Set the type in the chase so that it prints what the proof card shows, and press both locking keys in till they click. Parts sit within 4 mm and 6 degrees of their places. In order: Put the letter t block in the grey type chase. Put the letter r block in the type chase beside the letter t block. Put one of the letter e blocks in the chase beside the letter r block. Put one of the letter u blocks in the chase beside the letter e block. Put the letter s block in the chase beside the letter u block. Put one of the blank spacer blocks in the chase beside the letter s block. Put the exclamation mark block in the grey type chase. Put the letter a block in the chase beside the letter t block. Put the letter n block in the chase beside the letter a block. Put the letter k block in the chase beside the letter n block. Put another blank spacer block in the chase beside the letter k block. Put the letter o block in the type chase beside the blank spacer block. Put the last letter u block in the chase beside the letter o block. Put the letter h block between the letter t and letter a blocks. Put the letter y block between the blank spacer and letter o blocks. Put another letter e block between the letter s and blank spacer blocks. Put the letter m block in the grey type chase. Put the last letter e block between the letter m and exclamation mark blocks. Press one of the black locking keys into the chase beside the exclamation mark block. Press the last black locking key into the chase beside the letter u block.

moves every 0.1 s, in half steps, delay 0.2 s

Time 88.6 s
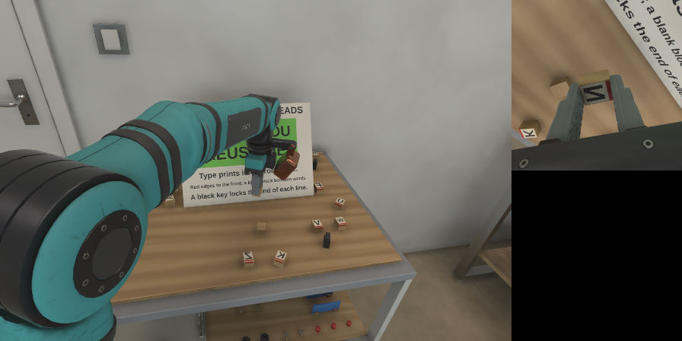C534 R503632420502600499519501598029

R352496488500408500500
R352498489500408500500
R352498489500408500500
R351500489499408502500
R351502490501410503500
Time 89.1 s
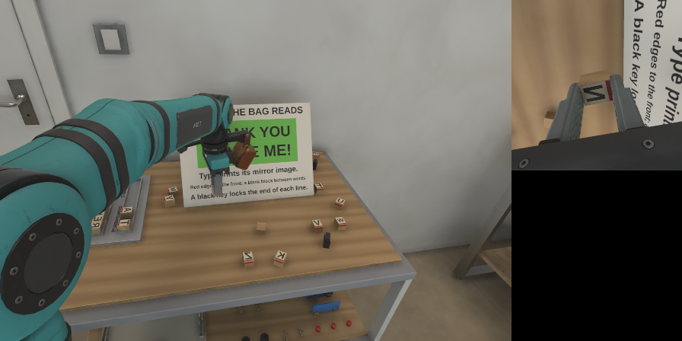C534 R474632418502600500458501591029

R351508490500410503500
R353512492500410503500
R352514494500408503500
R354520494499408503500
R355526496499410503500
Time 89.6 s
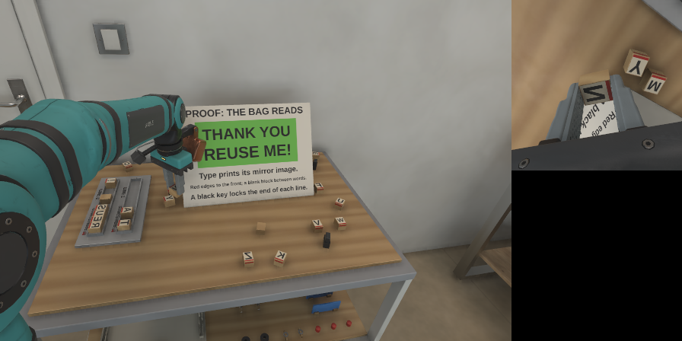C534 R446634417502600501413501550029

R368530495499418502500
R388534496500430502500
R418530497500448502500
hold
R478508499
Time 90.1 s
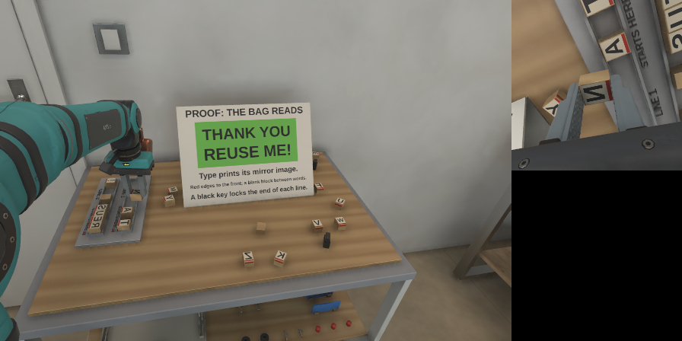C534 R419639416501600500400501494029

hold
hold
R500498500500500500500
hold
hold
hold
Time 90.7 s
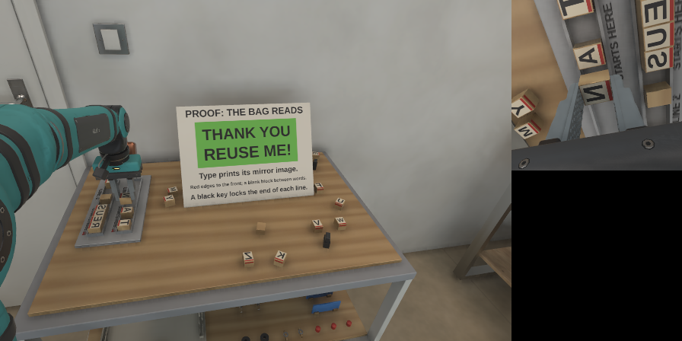C534 R413642416500600500402500480029

R502496498
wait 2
R502510498
R503522496
R503532496
R503534496
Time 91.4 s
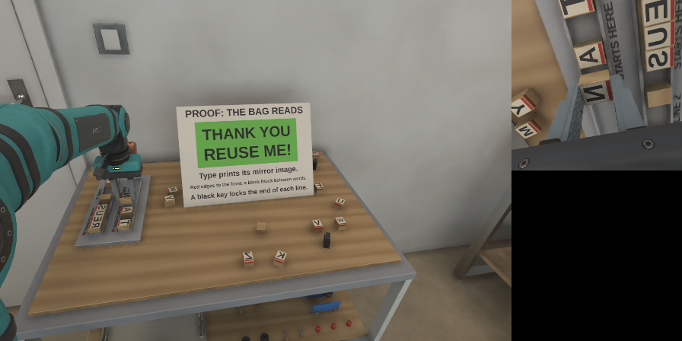C534 R413642416500600500402500480029

R501528496
R501524496
R501516496
R501510494
hold
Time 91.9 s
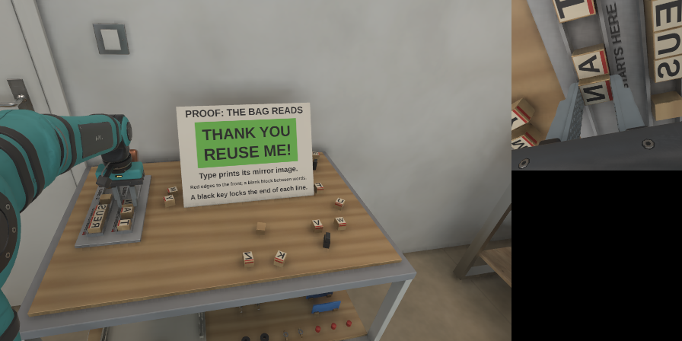C534 R413648416500600500402500480029

hold
hold
hold
R500498498500500500514
hold
hold
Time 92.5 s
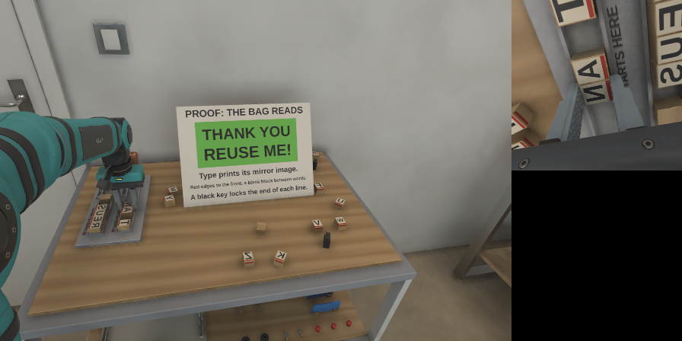C534 R413649415500600500402500480029

hold
R502478498
R507444497500498500500
R535424487500490500500
R582430469500478500500
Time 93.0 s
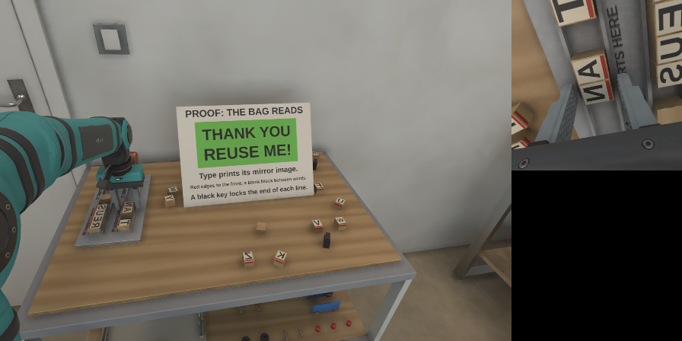C534 R414649415500600500402500480043

R624452453500466500500
R651474444500458500500
R661484441500454500500
R664490439500454500500
R663492439501454498500
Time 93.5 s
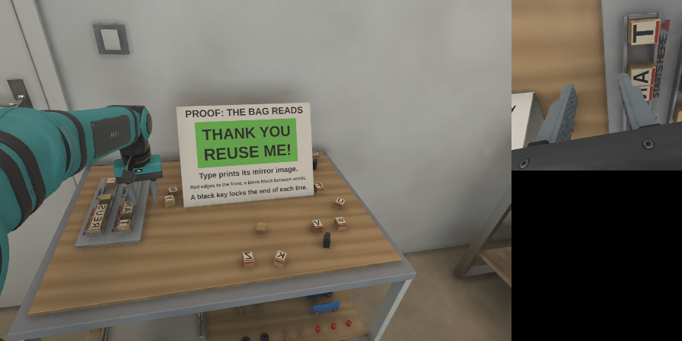C534 R432638409500600500407500463043

R663492439499452497500
R663494440499452497500
R661496440499452497500
R661500440500452497500
R659504440499454499500
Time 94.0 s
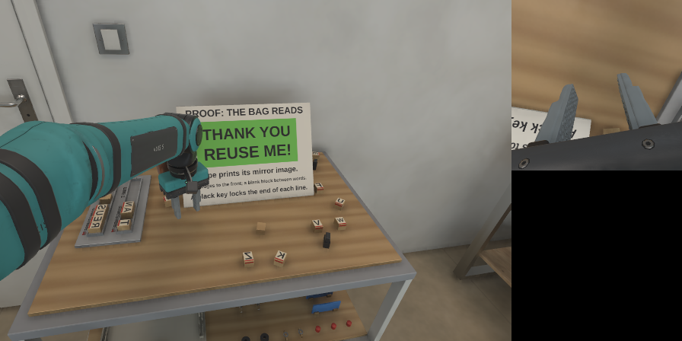C534 R463637397499600500423500436043

R661508441499454499500
R661512441499458498500
R661514441500460497500
R662516440501464497500
R650520443501470497500
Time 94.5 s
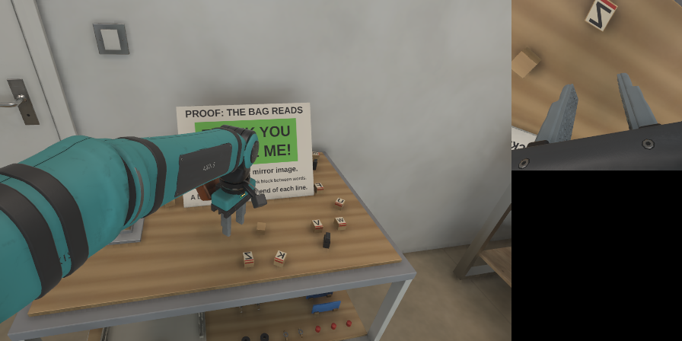C534 R491638387499600500444500417043

R628526451499478498500
R594524465499486498500
R554518480499492498500
hold
R507500495
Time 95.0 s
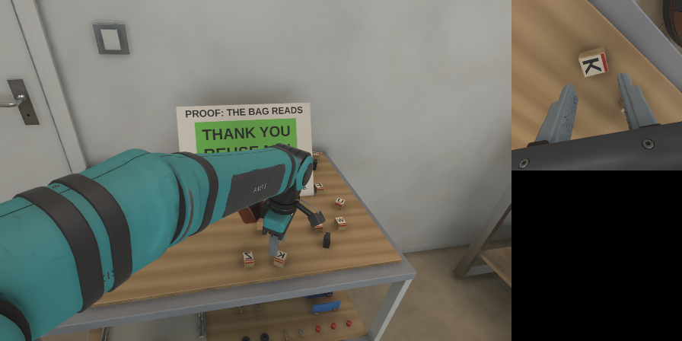C534 R520643377499600500461500408043

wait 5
R497498497
hold
hold
R497520497
R497540497500498500500
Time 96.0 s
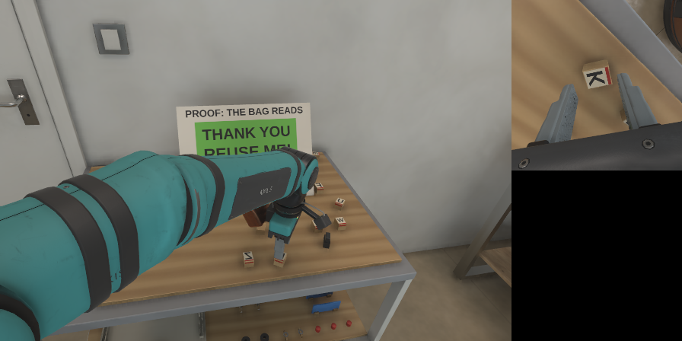C534 R522644376500600500462500408043

R497550497
R499542498
R499524498
hold
hold
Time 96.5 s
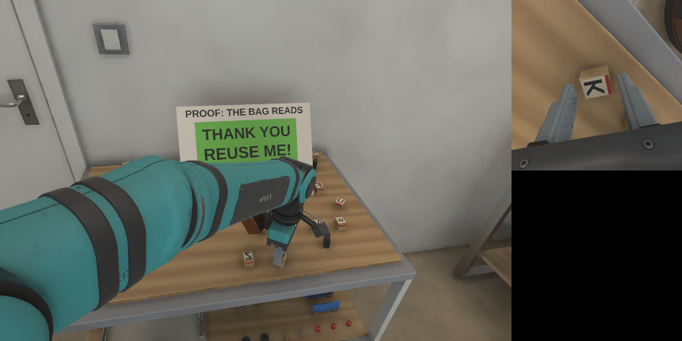C534 R521650376500600500463500407043

hold
hold
R497498499500500500477
hold
hold
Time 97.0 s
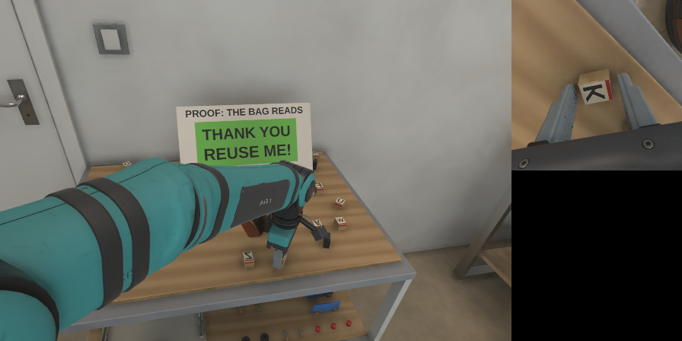C534 R522652376500600500463500407039

hold
R499478498
R499444498
R481416506500506500500
R445406520500516500500
R405420537500526500500
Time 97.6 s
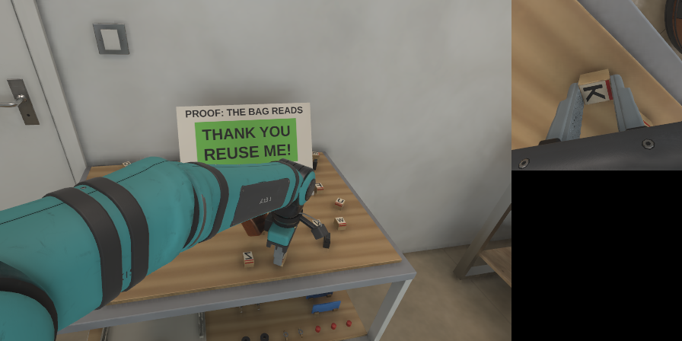C534 R521651376500600500463500407029

R375444550500534500500
R359464557500538500500
R352476559500540500500
R347482560501542502500
R348486561501542502500
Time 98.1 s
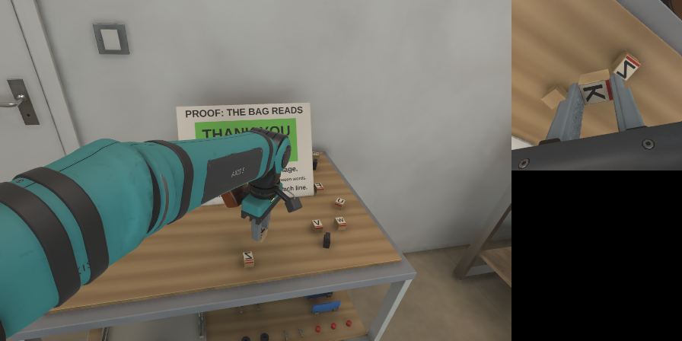C534 R505636383501600500448500414029

R348490561501544502500
R347494561501544502500
R348496561501544501500
R347500561501544501500
R344504562502544501500
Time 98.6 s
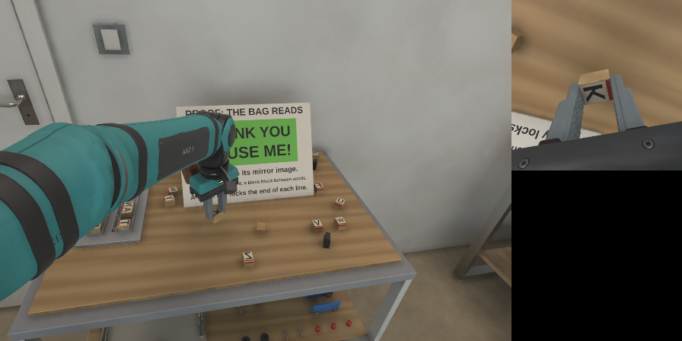C534 R476633395501600499426500433029

R344506563502544501500
R343510562502542501500
R344514565502540501500
R344518563502536501500
R344524563501532503500
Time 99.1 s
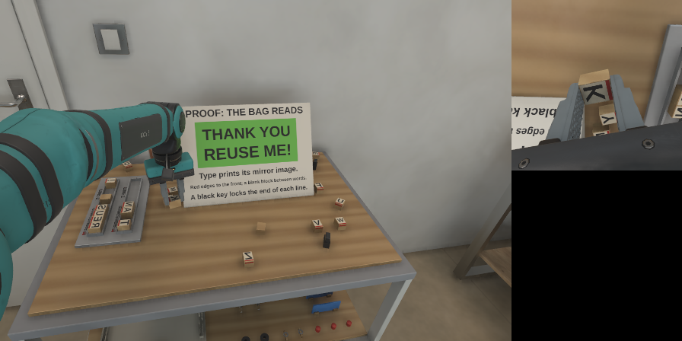C534 R447634407501600500410500457029

R357528557501528503500
R378532550501522503500
R412530534
R448518521500508500500
hold
